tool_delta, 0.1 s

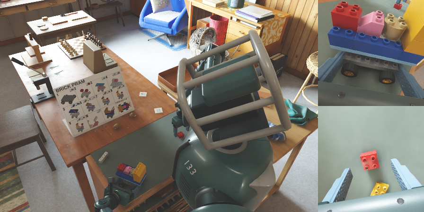R 120 1001 981, 0 100 0, 85 1 53, 74. L -152 1017 656, 37 44 82, 91 -1 -41, 95. Base. Camera 1055, -1 64 77, 100 1 0

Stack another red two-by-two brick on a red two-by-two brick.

R500500503 L496500501500499500488
